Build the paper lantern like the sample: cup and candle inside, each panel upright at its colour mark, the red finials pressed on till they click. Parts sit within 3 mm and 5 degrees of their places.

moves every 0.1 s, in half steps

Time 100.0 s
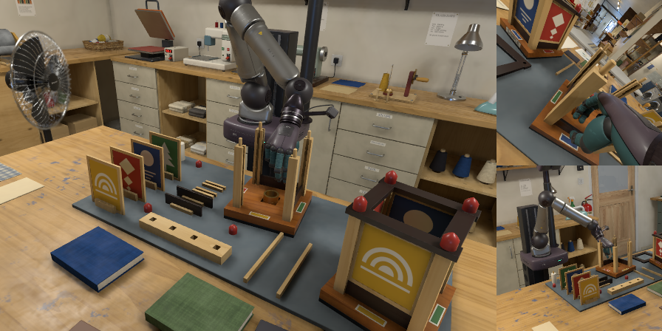C526 R527599448497600492463492408021t515529624i524565626m506565625r490540563l478540557e488501534

R473384498l500500502e499468576
R466362497502502499500r500500502e500468584
R455352495502504499500l501500502e500472584
R443352493502504499500e503478576
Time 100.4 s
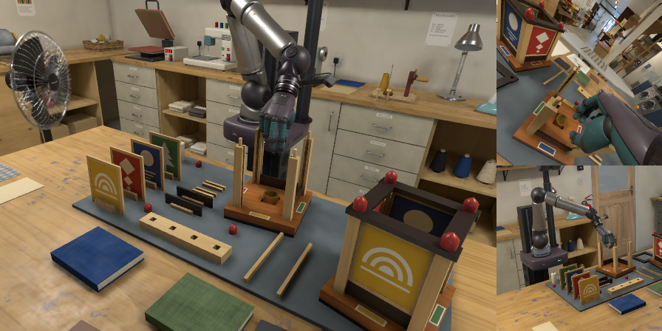C526 R521577447497600493461492408021t515529624i524564625m506564625r490540566l479539559e488495547

R434366492504504498500e499486561
R426388489504506498500e494492544
R419430488504506498500e484498524
R410474487504506498500e475504508
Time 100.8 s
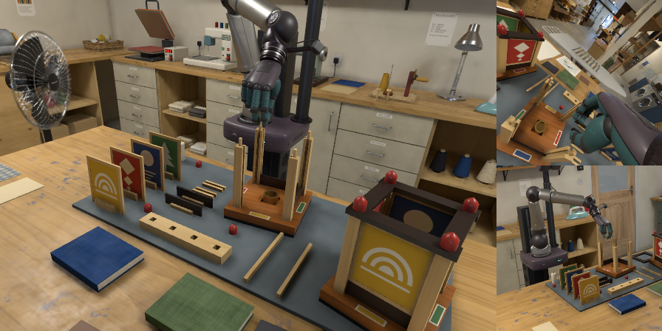C526 R511561445498600494458494409021t515529624i524564625m506564625r490540566l479539559e487493555

R399524485504506498500e463512494
R392564484504508498500e453520480
R392598484504508498500e447526470
R399618485504508498500e447530459
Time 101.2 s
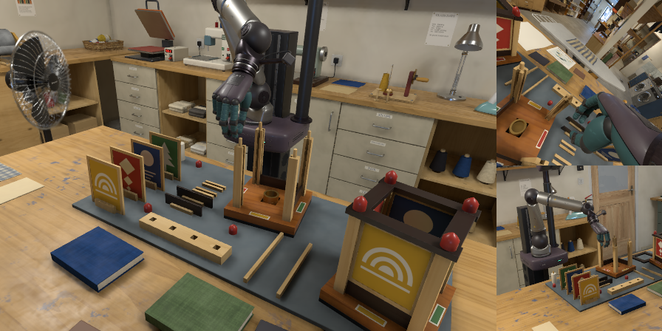C526 R492571442499600497454497411021t515529624i524564625m506565625r490540566l479539559e480496553

R408628486504508498500e446534453
R413634488e448538448
R417634488502506499500e450542447
R427632491502506499500e454544445
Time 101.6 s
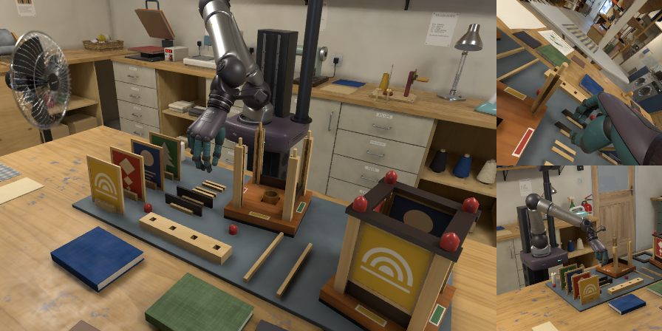C526 R477593440500600500451500413021t515529624i524564625m506565625r490540566l479539559e471502545

R446620494
R467602498
R486576502
R494554502
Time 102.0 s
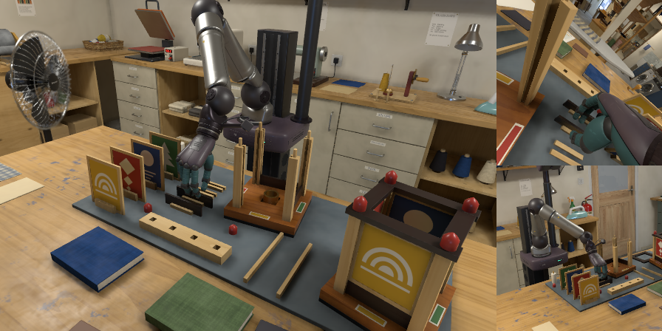C526 R472609439500600500450500413021t515529624i524564625m506565625r490540566l479539559e467508537

R499530503
hold
hold
hold
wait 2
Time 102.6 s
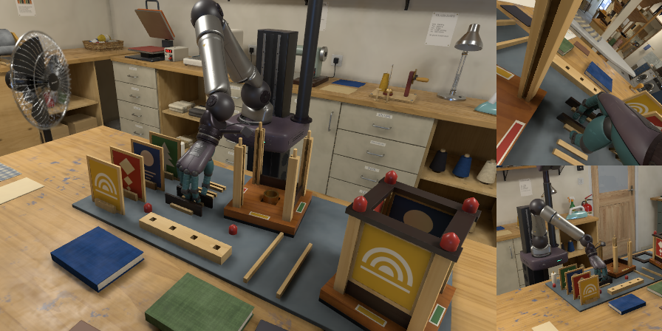C526 R472612439500600500450500414021t515529624i524564625m506565625r490540566l479539559e466509535

hold
R498496501
hold
hold
R501498502
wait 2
Rt500504500i500495500m500496500
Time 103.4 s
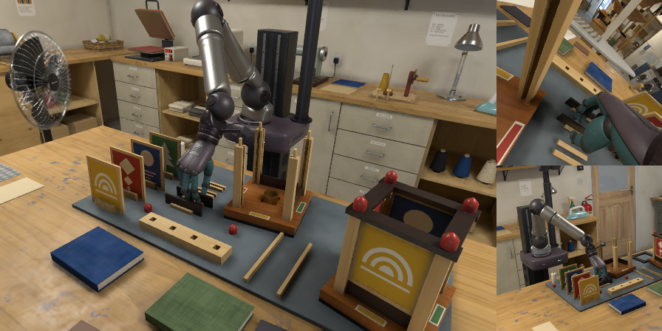C526 R471612439500600500450500414021t515529624i524564625m506564625r490540566l479539559e466509535

hold
Ri500494500m500496500
Rt500503500i500494500m500496500
Rt500503501i500494500m500496501
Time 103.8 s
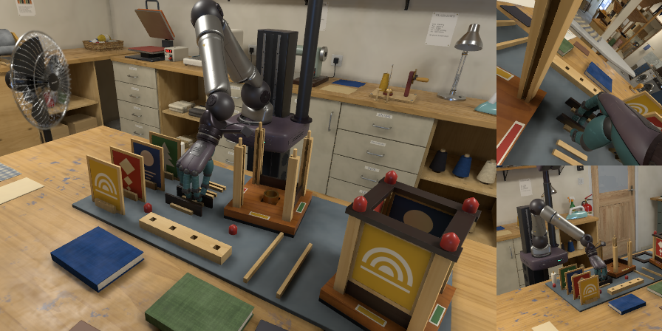C526 R471612439500600500450500414011t515533624i524557626m506560625r490540566l479539559e466509535

Rt500503500i500494499m500495500
Rt500504500i500495500m500495500
Ri500499500m500494500
Rt500509497i498495498m500496498
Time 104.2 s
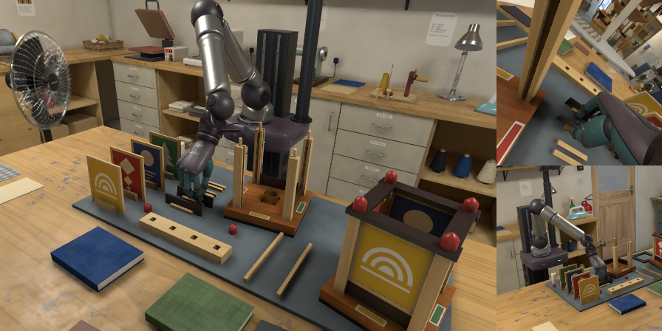C526 R471612439500600500450500414004t515535625i525553626m506554626r490540566l479539559e466509535

Rt503529487i495485492m499488492r500500498l500500498
Rt506544473i494476487m498480486r500500497
Rt508546468i494473484m497477484r500500497l501500497
Rt508546469i495472484r500500497
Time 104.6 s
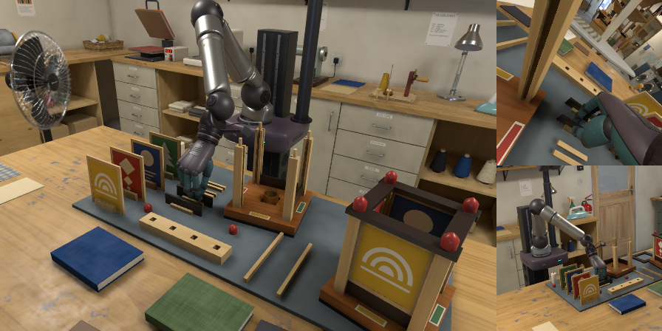C526 R471612439500600500450500414000t515539623i522553625m506553624r490540563l479539557e466509535

Rr500500497l501501498
Ri493473484r500500497l500500498
Rr500500497l500500498
hold
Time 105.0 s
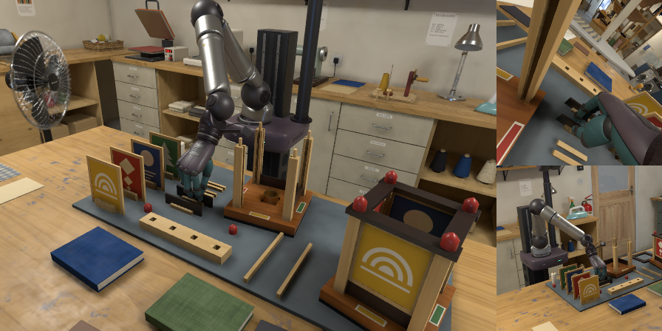C526 R471612439500600500450500414000t515539623i524553625m507553624r490540560l479540554e466509535

Rr500501497l500501498
R501496502
R502488504
R503474503r500501499l500501499
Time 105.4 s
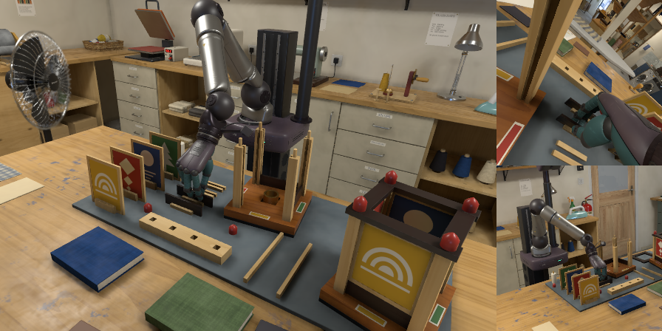C526 R471611439500600500450500414000t515539623i524553625m507553624r490541557l478541552e467509535

R507448501e505486522
R513422499498498501500e508480531
R521392494495498504500r499501499l500501499e519472540
R529370490493498505500e526466543
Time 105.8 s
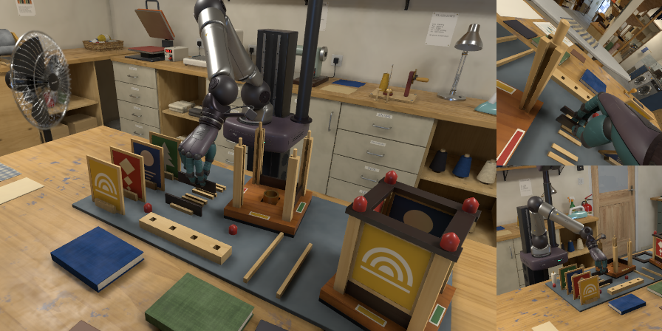C526 R474598438499600498450498413000t515539623i524552625m507553624r490542556l478542551e468506540

R534356488493498505500e533466543
R537350489493496505500e534468540
R539348489493496505500e534472536
R540350488493496505500e532476530
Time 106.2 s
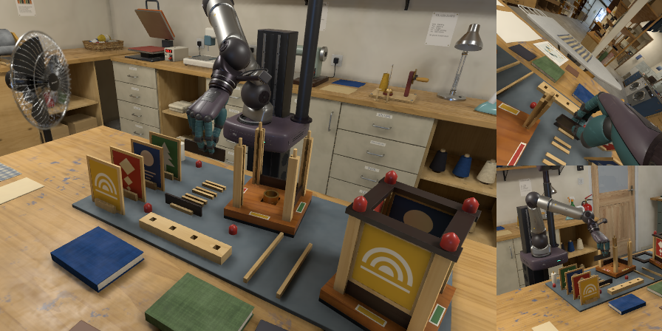C526 R479577435496600495452493413000t515539623i524552625m507553624r489542556l478542551e474500547

R544364486491496504500e530482520
R552384485490496506500
R569420478486494508500
R589456470483492511500
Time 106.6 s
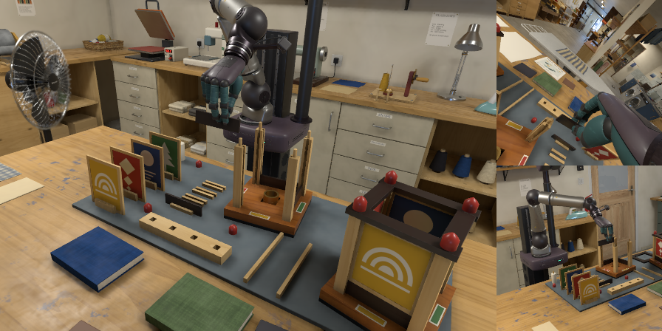C526 R489556432492599488455486412000t515539623i524552625m507553624r489542556l478542551e479497549

R610488462477490514500e536498466
R624506455474488515500e537504453
R621516459473488513500e534508447
R609518464477490512500
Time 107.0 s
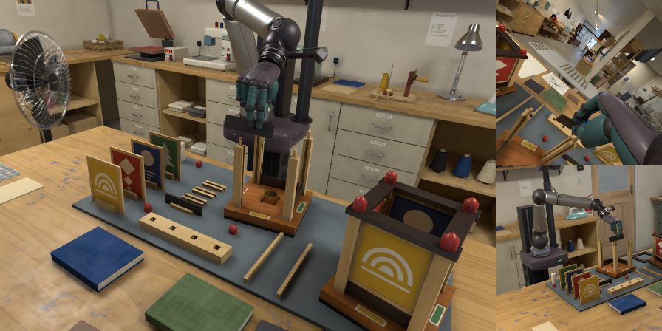C526 R508557424485595474462470412000t515539623i524552625m507553624r489542556l478542551e485497543

R582512473481492508500
R556508484487494505500
R529504492
hold
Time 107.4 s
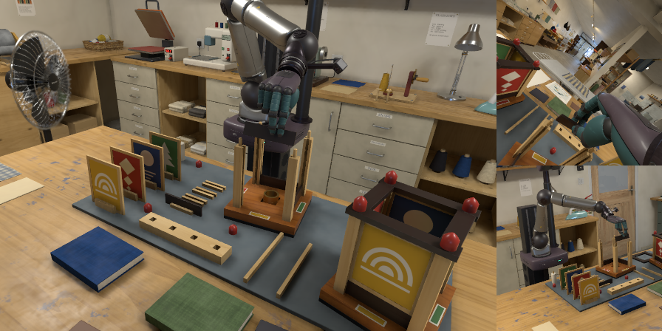C526 R517558420483593467466463414000t515539623i524552625m507553624r489542556l478542551e489499537

hold
hold
hold
hold
Rt508544470i492473484r500501500
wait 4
R497498503
hold
hold
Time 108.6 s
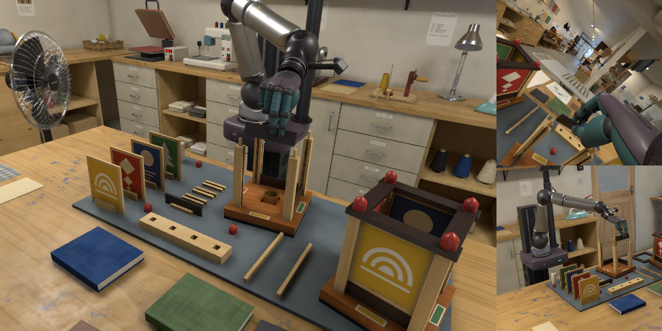C526 R517558420483593467466463414000t516539623i524552625m507553624r490543556l478542551e489499537

hold
R500498504
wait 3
R497510503496504500500
R495520504491506499500
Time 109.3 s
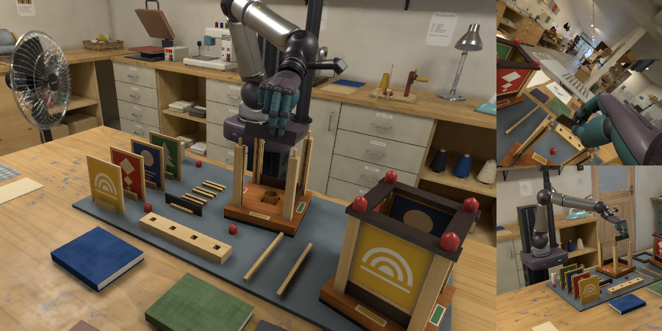C526 R517559420483593466466463414000t516539623i524552625m507553624r490543556l478542551e489499537

R495528504
R495526504494502500500
R498520505499498503500
R500512506500494504500
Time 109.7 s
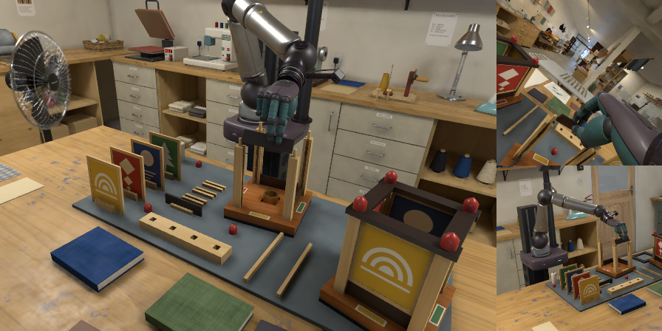C526 R516563420482591463464459416000t516539623i524552625m507553624r490543556l478542551e490499536

R501508508502492506500
R502506510502490506500
R505502507501492502500
R507502501499496498500
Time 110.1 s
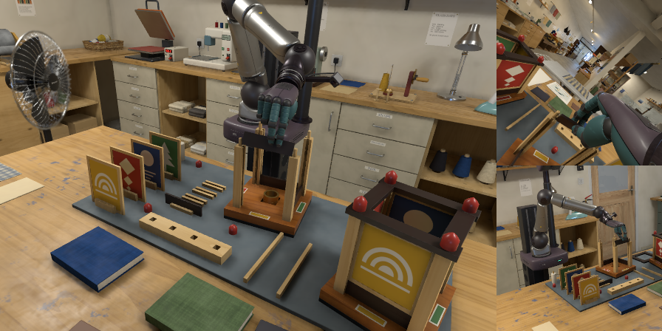C526 R517565421481591464469459414000t516539623i524552625m507553624r490543556l478542551e490498537

R504500500498502494500
R502502504497506493500
R500500506496510491500
R499500507499510492500
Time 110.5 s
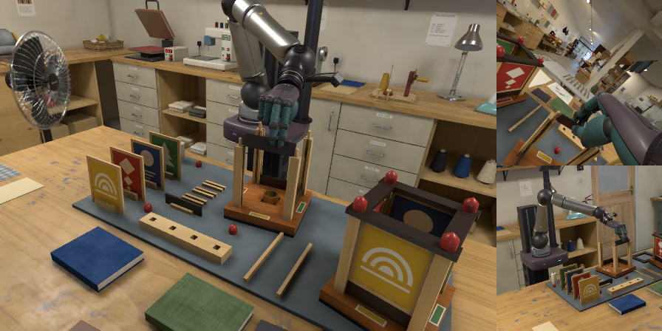C526 R517565421484591463466459415000t516539623i524552625m507553624r490543556l478542551e490498537

R496498502511508489500
R493498494524504486500
R489496489534502484500t507544471
R488498487540500481500e463534457
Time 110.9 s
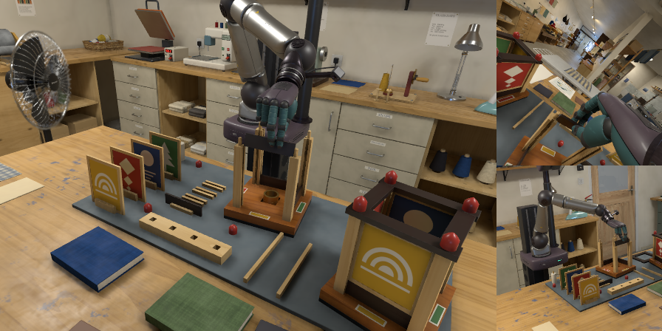C526 R517565420489596473460471413000t516539623i524552625m507553624r490543556l478542551e488500534

R490502487541498483500e464540448
R493504488539498484500
R494504492528498489500
hold
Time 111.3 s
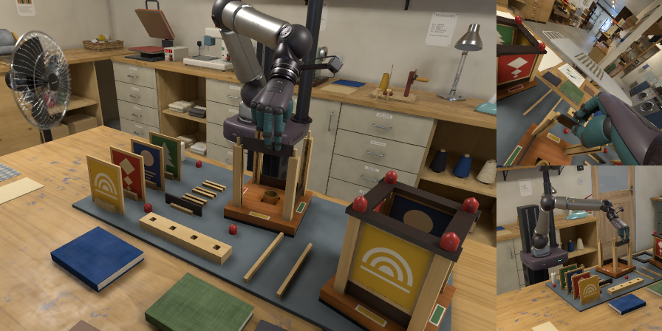C526 R516566419498600494459494409000t516539623i524552625m507553625r490543556l478542551e483506526

hold
R500498504
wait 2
R499498503
hold
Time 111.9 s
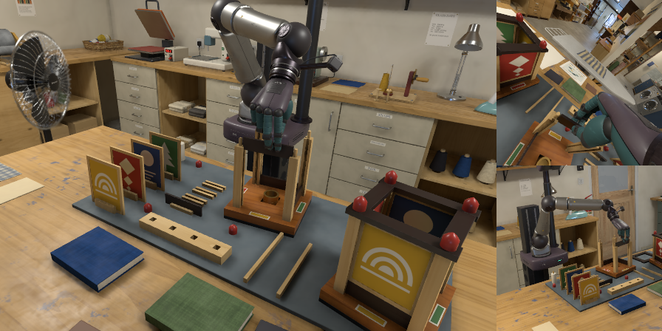C526 R516566419499600496459496409000t516539623i524552625m507553625r490543556l478542551e483507525

hold
R499516503
R499536503
R499564503
R499582503e492516480
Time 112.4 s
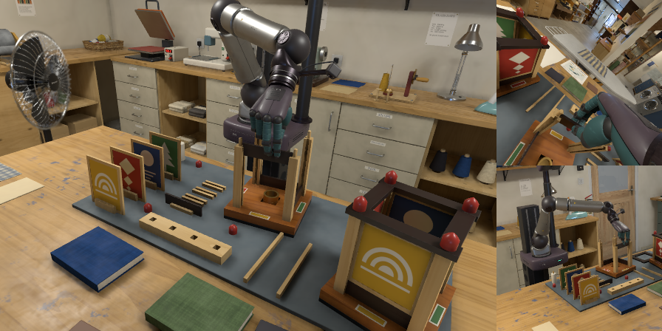C526 R516571419499600496459496409000t516539623i524552625m507553625r490543556l478542551e482508524

R499600503e491522473
R500610504i492472483e492526469
R502610504
R502604504
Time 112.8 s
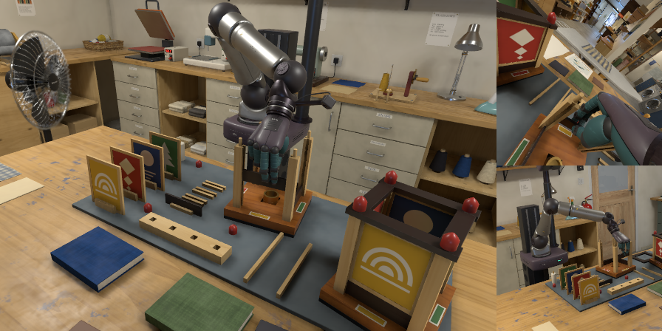C526 R516589419499600496459496409000t515539623i524552625m507553624r490543556l478542551e481511520

R502588504
R500572504
R499552503
R499536503
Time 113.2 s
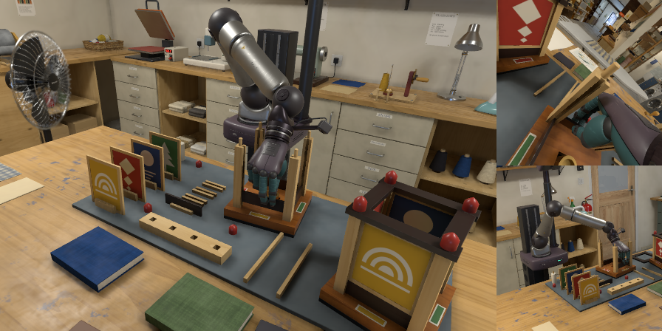C526 R516602419499600496459496409000t515539623i524552625m507553624r490543556l478542551e482514516

R499520503
hold
hold
hold
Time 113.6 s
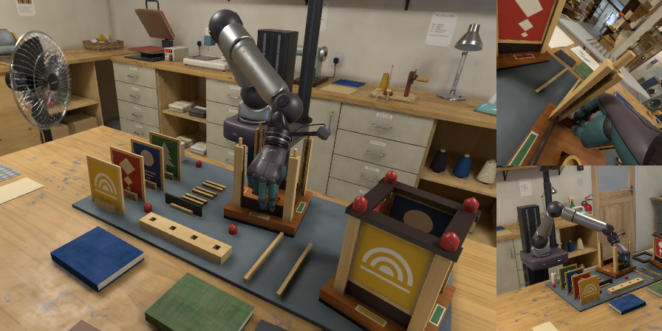C526 R516605419499600496459496409000t515539623i524552625m507553624r490543556l478542551e482515515

hold
R499498503t503524489i496485493m498487493
R499496503t500499500i500499500m500499500
Rt501498500i501502500m502502500
R499494503t501497500i501504500m504504500
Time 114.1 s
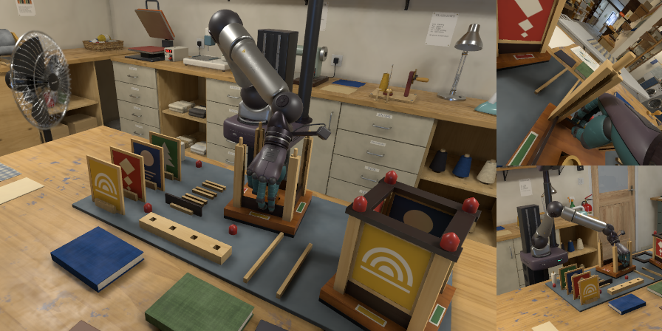C526 R516605419499600496459496409003t515536624i523554626m506554625r490543556l478542551e482515515

Rt500492500i501513500m501510500r500499502l500499501
R499492503t500491500i500511499m500510500r500500504l501498505
R497484503t500495501i500507500m500506500r500499504l500499503
R495470504i500501500l501498505e491496510
